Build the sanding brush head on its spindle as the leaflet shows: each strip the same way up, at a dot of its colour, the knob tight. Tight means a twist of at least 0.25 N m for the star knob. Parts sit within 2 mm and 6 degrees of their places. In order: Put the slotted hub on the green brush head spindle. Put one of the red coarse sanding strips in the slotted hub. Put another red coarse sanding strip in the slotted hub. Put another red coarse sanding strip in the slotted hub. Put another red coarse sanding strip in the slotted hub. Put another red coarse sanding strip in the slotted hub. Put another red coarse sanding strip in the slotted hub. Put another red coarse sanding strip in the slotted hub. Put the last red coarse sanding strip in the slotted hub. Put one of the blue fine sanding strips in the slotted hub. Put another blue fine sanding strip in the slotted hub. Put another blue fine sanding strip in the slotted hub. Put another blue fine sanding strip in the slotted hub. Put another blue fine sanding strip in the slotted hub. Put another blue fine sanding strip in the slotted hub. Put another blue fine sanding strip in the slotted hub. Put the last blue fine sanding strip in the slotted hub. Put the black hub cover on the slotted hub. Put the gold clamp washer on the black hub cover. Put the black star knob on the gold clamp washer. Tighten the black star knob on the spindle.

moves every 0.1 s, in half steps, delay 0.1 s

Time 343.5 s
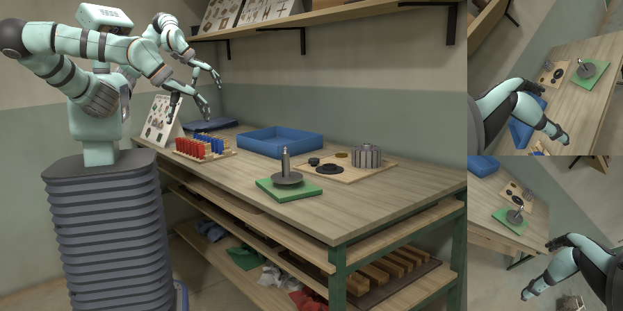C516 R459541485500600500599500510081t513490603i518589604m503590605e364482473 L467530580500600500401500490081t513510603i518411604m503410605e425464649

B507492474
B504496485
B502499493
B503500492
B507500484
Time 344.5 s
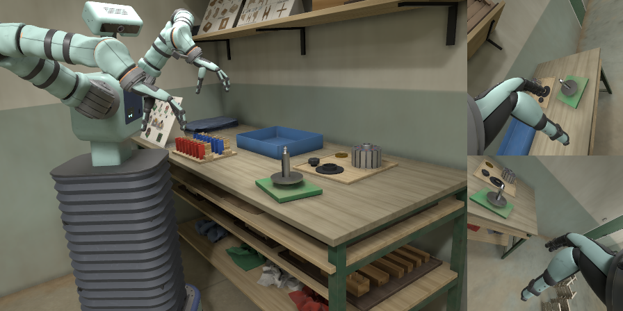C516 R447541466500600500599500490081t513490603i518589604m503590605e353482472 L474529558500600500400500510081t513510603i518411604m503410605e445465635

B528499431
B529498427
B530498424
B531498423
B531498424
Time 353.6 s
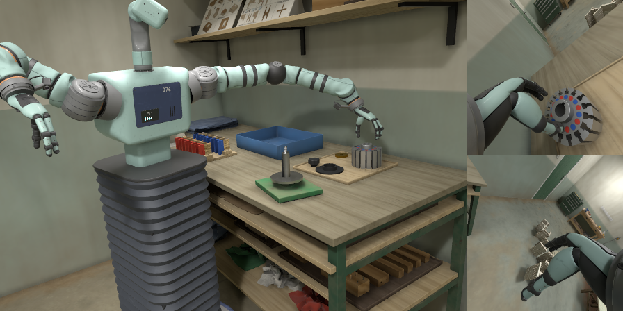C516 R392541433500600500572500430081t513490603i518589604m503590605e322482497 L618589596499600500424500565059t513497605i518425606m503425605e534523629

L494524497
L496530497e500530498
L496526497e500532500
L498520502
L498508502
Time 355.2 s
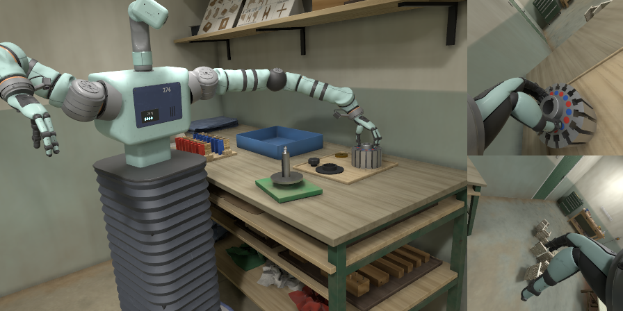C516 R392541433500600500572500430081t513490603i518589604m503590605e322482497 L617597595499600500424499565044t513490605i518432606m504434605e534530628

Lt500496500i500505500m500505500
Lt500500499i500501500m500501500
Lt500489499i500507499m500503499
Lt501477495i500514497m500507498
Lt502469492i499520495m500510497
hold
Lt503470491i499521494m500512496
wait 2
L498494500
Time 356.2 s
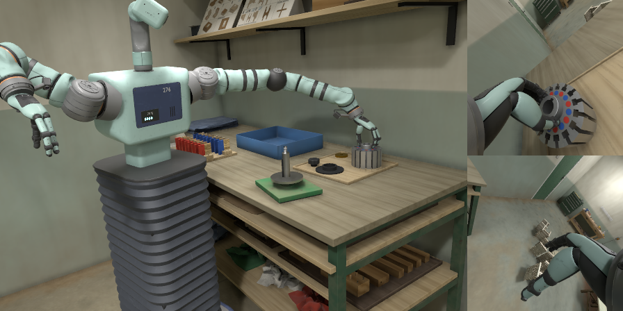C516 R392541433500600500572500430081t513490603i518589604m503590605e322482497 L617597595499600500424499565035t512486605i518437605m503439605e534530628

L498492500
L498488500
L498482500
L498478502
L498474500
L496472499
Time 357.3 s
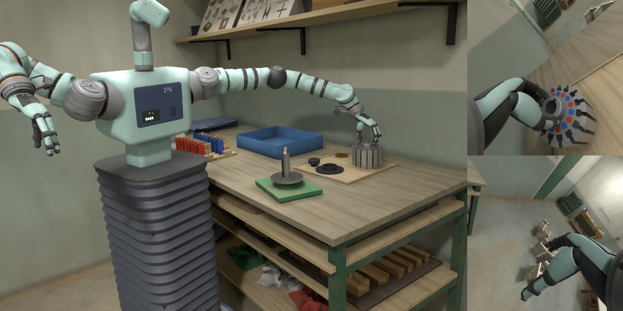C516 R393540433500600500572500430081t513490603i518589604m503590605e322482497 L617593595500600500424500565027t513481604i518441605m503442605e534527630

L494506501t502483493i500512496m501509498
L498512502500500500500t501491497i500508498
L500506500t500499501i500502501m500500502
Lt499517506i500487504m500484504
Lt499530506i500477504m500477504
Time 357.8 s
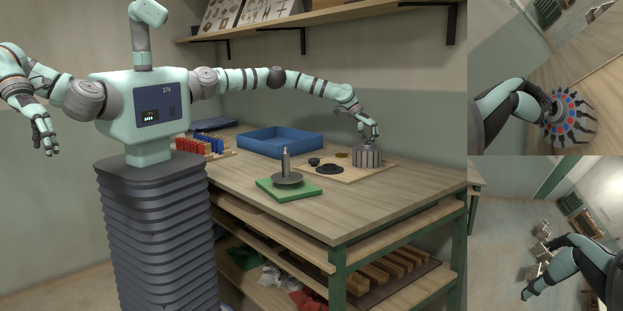C516 R392541433500600500572500430081t513490603i518589604m503590605e322482497 L617594595500600500424500565000t514461599i518453603m504452602e534528629

L496494501t499533504i500473502m500475502
Lt499524501i500474500m500482500
Li500486499m500491500
Li500496500
Li500502500
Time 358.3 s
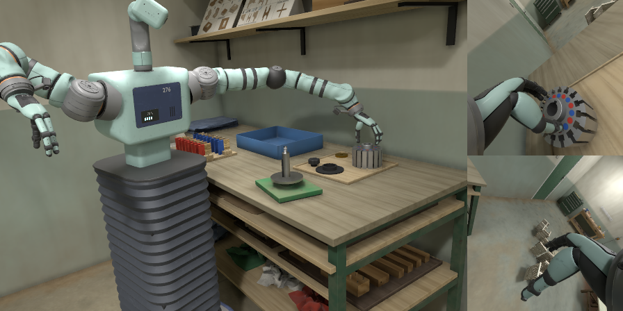C516 R392541433500600500572500430081t513490603i518589604m503590605e322482497 L617594595500600500424500565060t512496605i518422605m504424605e534528629

hold
hold
L498492502
L498488502
L498482500
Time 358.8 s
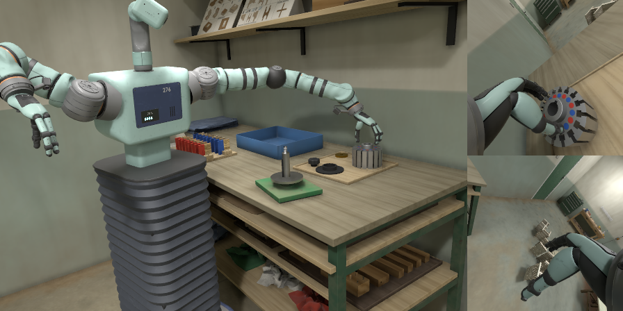C516 R392541433500600500572500430081t513490603i518589604m503590605e322482497 L617593595500600500424500565060t512497604i518425605m504424606e534527630

L498476500
L498476500
L496482501
L498490502
L498494500
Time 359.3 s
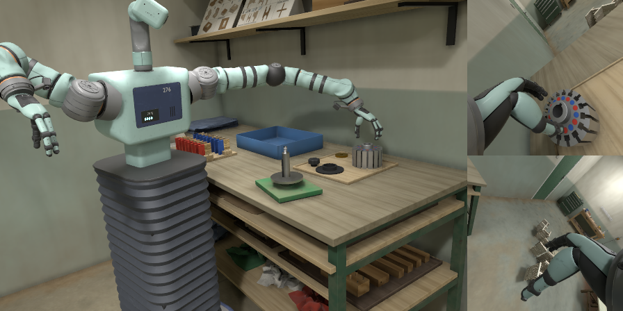C516 R392541433500600500572500430081t513490603i518589604m503590605e322482497 L617589595500600500424500565060t512497604i518425605m504424606e533525631

L498496500
hold
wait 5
R508496503500500498500 L491492492t500506500i500494500m500495500
R522492504503500496500 L485484483498500502500t500511500i500489500m500489500
R544488506507500495500 L473474469495500505500t501513499m500487500
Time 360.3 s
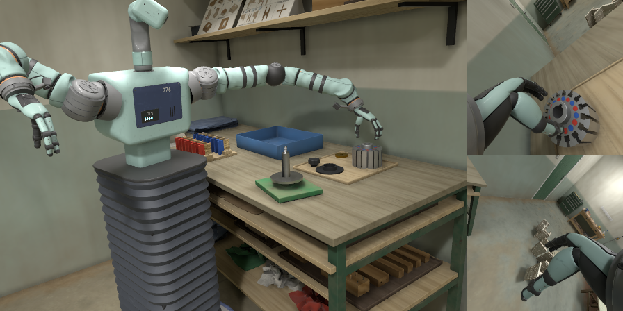C516 R394540434501600501572500430081t513490603i518589604m503590605e322482496 L616588594500600500424500565066t512500605i518421606m504422606e533523631

R566484505508500491500 L461464455493500507500i500492499
R583480500510500490500 L452456439491502507500
R594478496512500488500 L445450431490502508500
R599478491511498486500 L441448429490500510500
R601478489511498486500 L441448429490500510500
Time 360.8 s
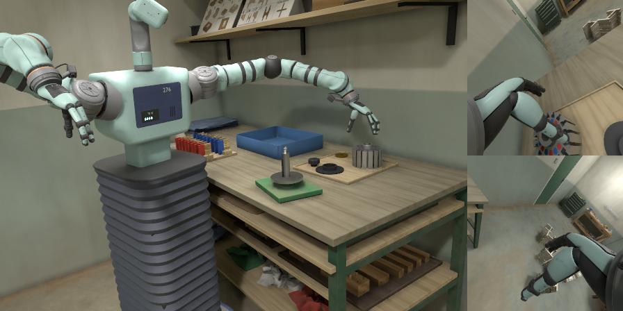C516 R413536434507599509572501430081t513490603i518589604m503590605e328485481 L606579580494600493424500565081t513510603i518411604m504411606e531516635

R599478491511500486500 L441448429488502508500
R597476491511500486500e581624386 L441446429488502508500
R600476495513500486500e596588413 L441446429490502510500
R605476506510500488500e602556437 L443448429490502510500
R602476518510500488500 L445450432488500510500
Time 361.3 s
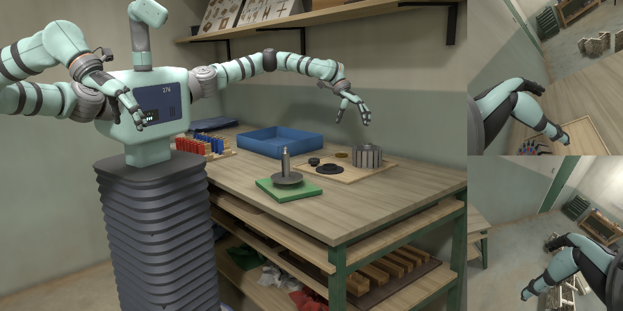C516 R445530432520595522572501431081t513490603i518589604m503590605e353515448 L588564557485597483425500566081t513511603i518411604m504410606e530509635

R599474527510500488500 L445450433488500510500
R593476535510498488500 L443448431490502510500
R590478540511498486500 L441448429490502510500
R588478544511500486500 L441448429488502508500
R587478550513500486500 L441450429488502508500
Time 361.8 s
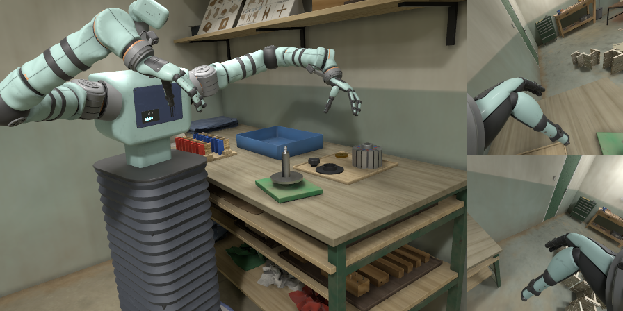C516 R472524441530590533573501432081t513490603i518589604m503590605e377518442 L573550537476594474425499566081t513511603i518411604m504410606e531506629

R586478552513500486500 L443450431490500510500e511488461
R587478550510500488500 L443450431490500508500e509484459
R587478546510500488500 L443448429488502508500e510488453
R584478541511500486500 L441450431488502510500e508488453
R574486529510500488500 L441450431490502510500
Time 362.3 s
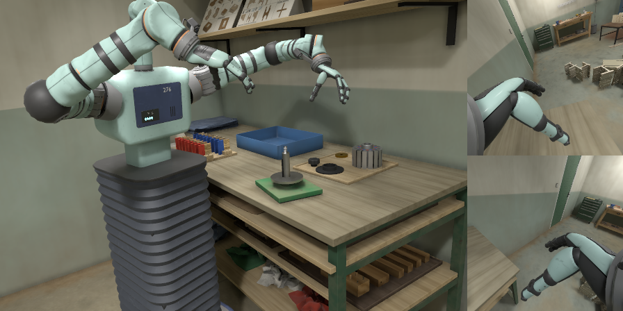C516 R495518454538582542573501432081t513490603i518589604m503590605e396518444 L559538519469589466426500567081t513511603i518411604m504410606e533503621

R558492518508500491500 L441450429490500508500
R533504510503500494500 L441448429490500508500
R510514504501500496500 L441448431488502508500
R498512502 L441450431488502508500
L445452433490500508500
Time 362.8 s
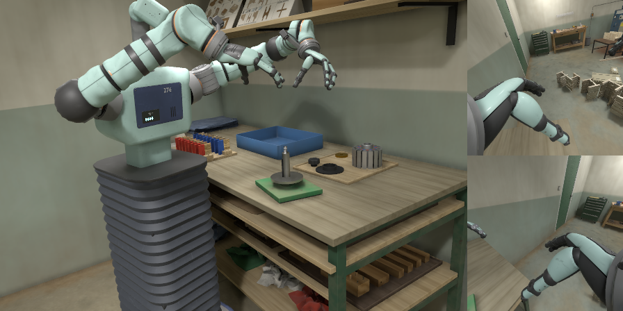C516 R509519459543577547573501432081t513490603i518589604m503590605e407520447 L542523497461582458427500568081t513511603i518411604m504410606e534498603

R496498499 L451460443491500507500
L461474455493500505500
L478494474495500503500
L490510490
L494510499498500502500
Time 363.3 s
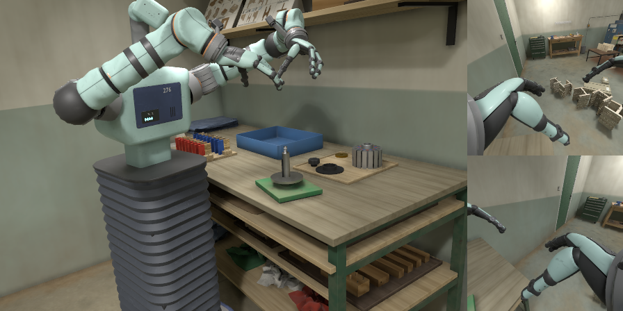C516 R509519459543577547573500432081t513490603i518589604m503590605e407520447 L533517484457577453427500568081t513511603i518411604m504410606e533497594

L497502504
hold
hold
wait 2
R498496502 L498498502
R495494503 L497498504
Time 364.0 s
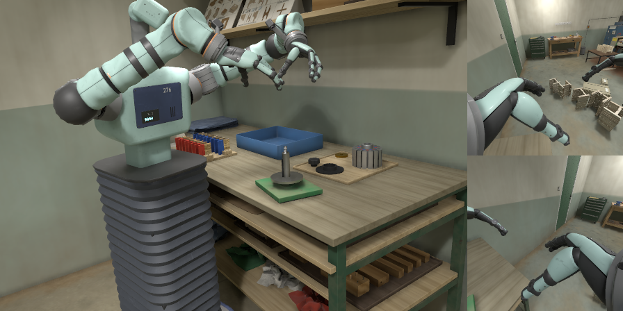C516 R509519459543577547573500432081t513490603i518589604m503590605e407520447 L532519484456576453427500568081t513511603i518411604m504410606e534497595

L497498504
R498496502
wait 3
B500500501
B502498506
B504495514
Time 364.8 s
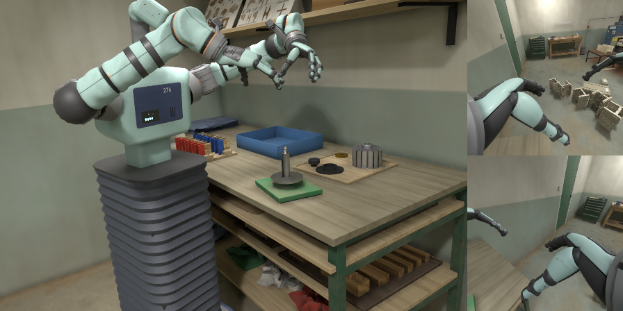C516 R509519459543577547574500432081t513490603i518589604m503590605e408520446 L532519484456576453426500568081t513511603i518411604m504410606e534497595

B505493522
B507491529
B509489535
B511486542
B513484549
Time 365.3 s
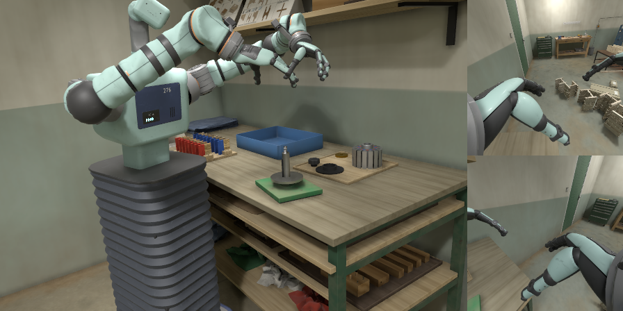C516 R519519463539577551579500439081t513490603i518589604m503590605e418520441 L539519490461576449421500561081t513511603i518411604m504410606e531498601

B515483556
B516482561
B518480565
B519478569
B519477573
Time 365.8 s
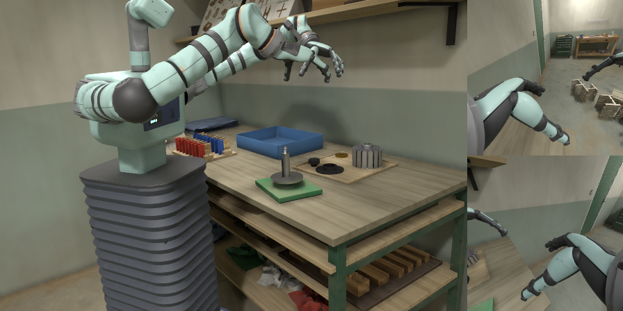C516 R542519478525577559592500461081t513490603i518589604m503590605e454520432 L555519510474576441408500539081t513511603i518411604m504410606e518498616

B520477576
B522476579
B522476580
B522475581
B522475581
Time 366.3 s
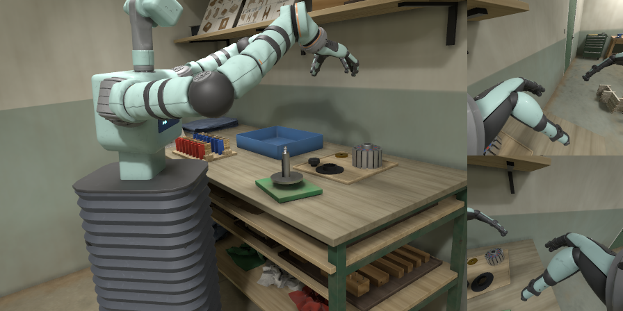C516 R564519504506577564599500490081t513490603i518589604m503590605e494520433 L567519538493576436401500510081t513511603i518411604m504410606e500498628

B522476580
B522476579
B521476577
B520477575
B519478572
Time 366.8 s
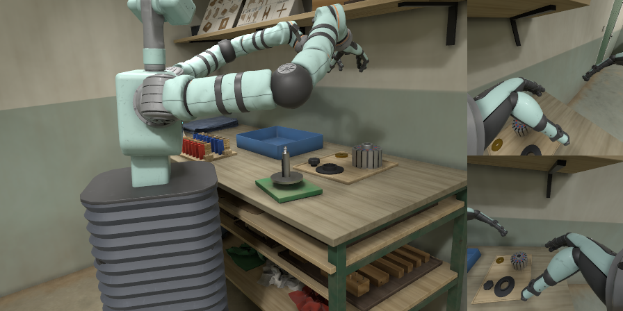C516 R577519532488577563598500518081t513490603i518589604m503590605e525520443 L571519566511576436402500482081t513511603i518411604m504410606e483497634

B518479567
B517481562
B515483557
B513484552
B512485546
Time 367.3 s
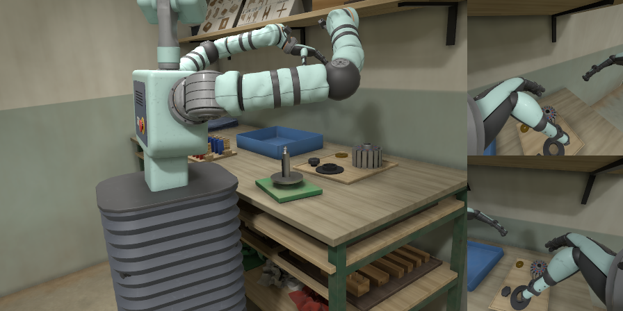C516 R582519560473577558591500542081t513490603i518589604m503590605e554520461 L567519591527576441409500458081t513511603i518411604m504410606e465497635

B510488539
B508490532
B506492525
B505494517
B503497510
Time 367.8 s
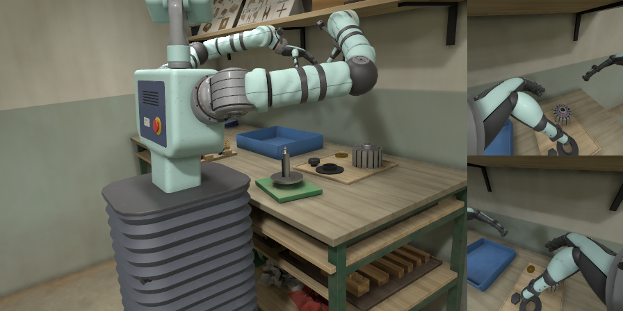C516 R581519576465577553584500555081t513490603i518589604m503590605e568520474 L562519605535576446416500445081t513511603i518411604m504410606e455497633

hold
hold
hold
hold
hold
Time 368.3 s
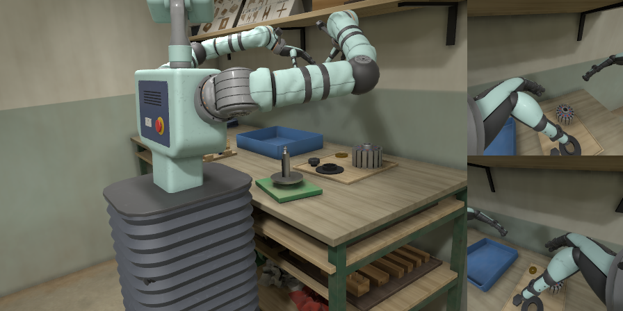C516 R580519578464577553583500556081t513490603i518589604m503590605e569520476 L561519607536576446417500444081t513511603i518411604m504410606e454497633

hold
hold
R498500498 L498500498
R498510498e502512502 L498510498e508526506
R500526500e506524502 L500526500e513548509
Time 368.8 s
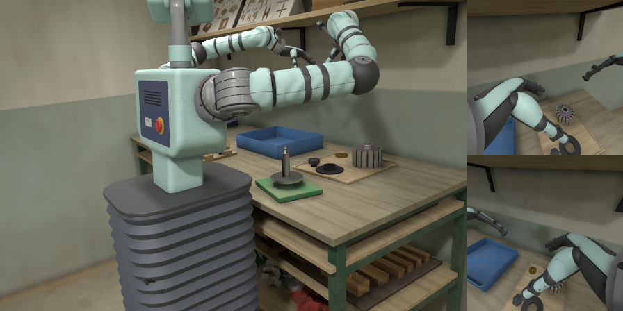C516 R581519578464577553583500556081t513490603i518589604m503590605e569520476 L561519607536576446417500444081t513511603i518411604m504410606e454498633

R502540500e510534501 L502540500e513560511
R502546500500500502500e512540499 L502546500e513562513
R500542500e512540499 L500544500500500502500e511558511
R498536498e512538503 L498536498e511552511
R498534496e512538503 L496534496e509550512
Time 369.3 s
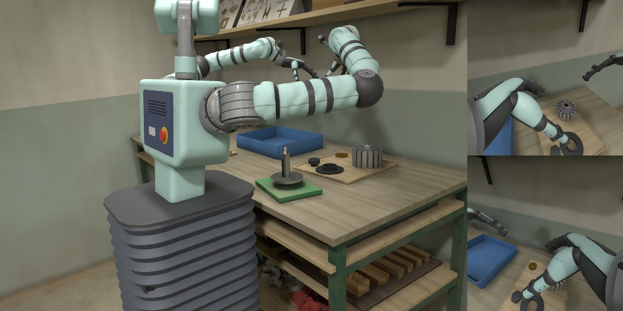C516 R581532579463577553583501556081t513490603i518589604m503590605e572532475 L562532607535577446417499444081t513511603i518411604m504410606e456515637

R496532496e512538503 L496532496e509548512
R498532498e512538505 L498532498e511550511
R498532500e512536505 L500532498e511548511
R498534498e512536503 L500534500498500500500e511548511
R498530498e512534503 L498530498e509546512
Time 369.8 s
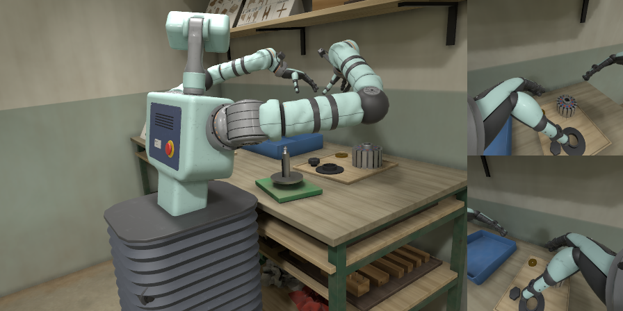C516 R581541579463577553583501556081t513490603i518589604m503590605e575540475 L562541607535577446417499444081t513511603i518411604m504410606e458526640

R498528498e512534505 L496528496e509544510
R496526496e512534505 L496526496e511544509
R496526496e512532503 L498526498e511544509
R498526496e512530503 L498526498e511544509
R496520496e512528503 L496522496502500498500e511544509
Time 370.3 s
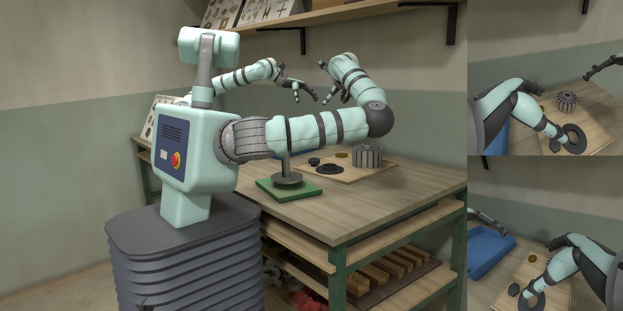C516 R581551579463577553583501556081t513490603i518589604m503590605e579549474 L562551607535576446417499444081t513511603i518411604m504410606e459538643

R494512496500500498500e512522505 L494510496e511540509
R494498496 L494498494e512528505
Le506510502
hold
hold
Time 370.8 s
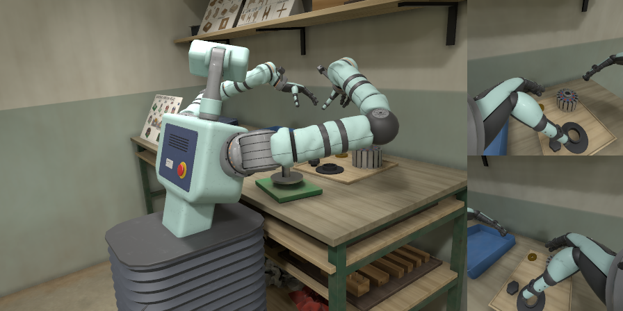C516 R580553578464577553583500556081t513490603i518589604m503590605e581553474 L561553607536576447417500444081t513511603i518411604m504410606e460545645

hold
hold
hold
hold
hold
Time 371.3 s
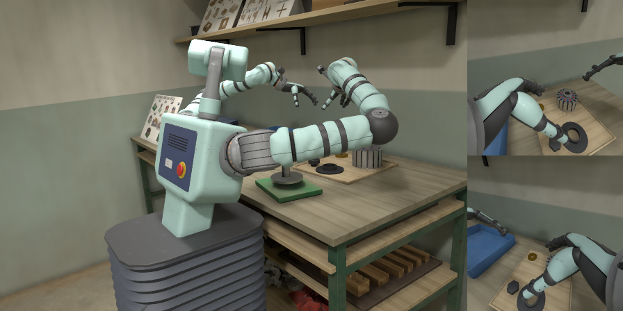C516 R580554578464577553583500556081t513490603i518589604m503590605e581553475 L561554607536576447417500444081t513511603i518411604m504410606e461545645

L498498498
R506504500 L506504500
R518514499 L518514501
R534530500 L534530500
R550544503 L550544501
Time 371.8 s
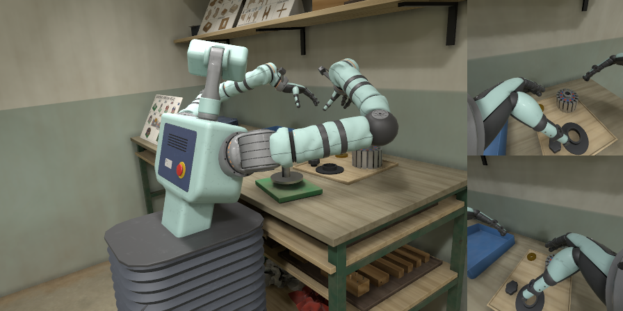C516 R583556578464577553583500556081t513490603i518589604m503590605e581556474 L564556607536576447417500444081t513511603i518411604m504410606e464547644

R564554504 L564556502
R572562504 L572562502
R574566502502500500500 L574564502
R574564504 L574564502
R574564504 L576566504
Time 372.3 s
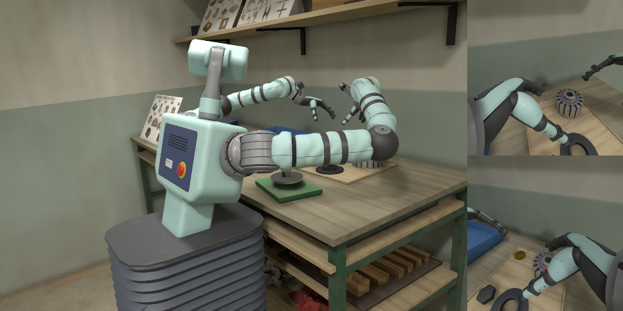C516 R601571580463577553583501556081t513490603i518589604m503590605e582565475 L581571608535577446417499444081t513511603i518411604m504410606e477555641

R572564504500500498500 L574566504
R570562504 L570562504
R566558504 L566558504
R552550503 L552552503
R534540502 L536542500
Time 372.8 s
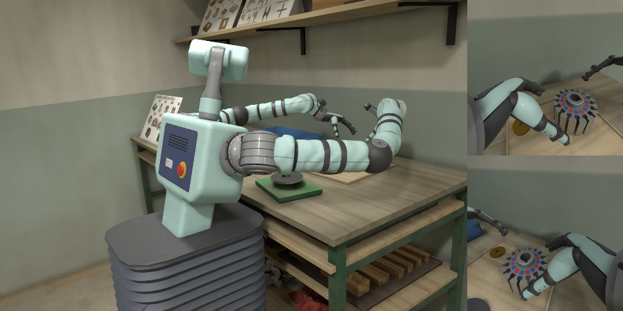C516 R621589581463577553582501557081t513490603i518589604m503590605e581575482 L602589609535577446417499444081t513511603i518411604m504410606e493566630

R516530501 L518530499
R504522500 L504522500
R498510500 L498510500
R496500500500500500500
hold
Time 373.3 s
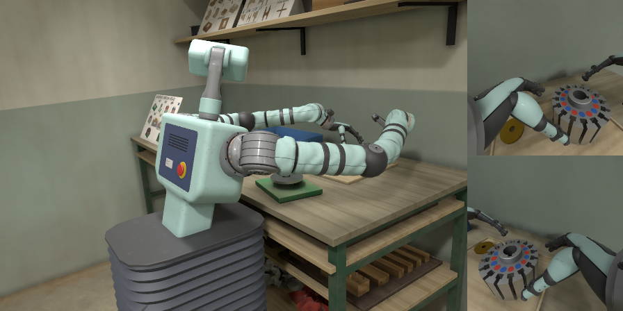C516 R627598581463577553582500557081t513490603i518589604m503590605e579578486 L608598609536577447417500444081t513511603i518411604m504410606e498571625

hold
hold
hold
R496496500 L496496500
R494494500 L494496500
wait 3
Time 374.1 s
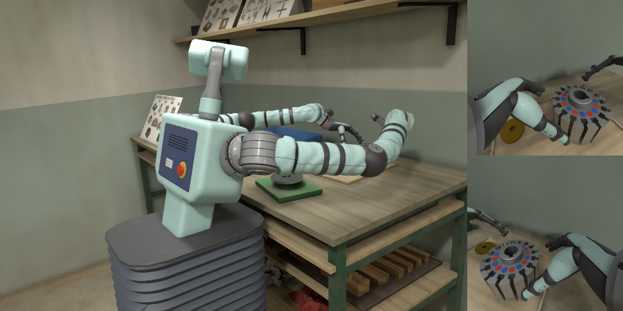C516 R627598581463577553582500557081t513490603i518589604m503590605e579578486 L607598609536576447417500444081t513511603i518411604m504410606e498571625

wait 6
E498500
E483498
E457496
E426494
E395492
E371490
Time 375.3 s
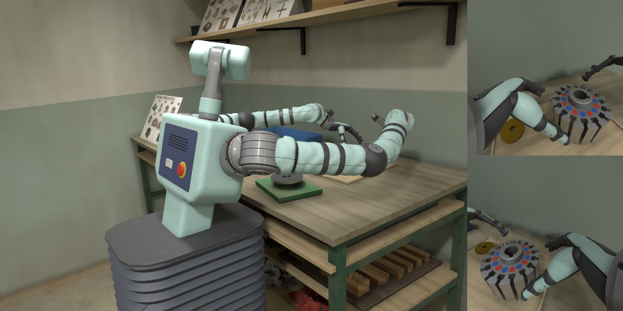C516 R627598581463577553582500557081t513490603i518589604m503590605e579578486 L607598609536576447417500444081t513511603i518411604m504410606e498571625

E354489
E348489
E352489
E365490
E387491
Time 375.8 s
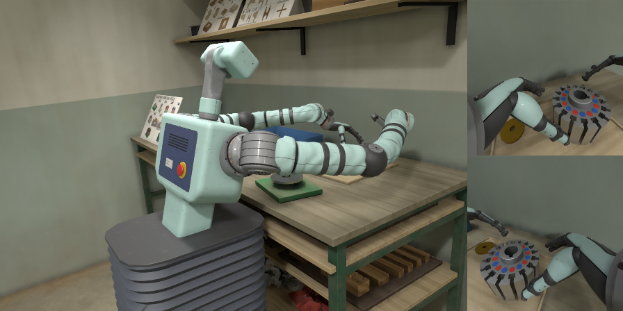C516 R627598581463577553582500557081t513490603i518589604m503590605e579578486 L607598609536576447417500444081t513511603i518411604m504410606e498571625

E418494
E452496
hold
hold
hold
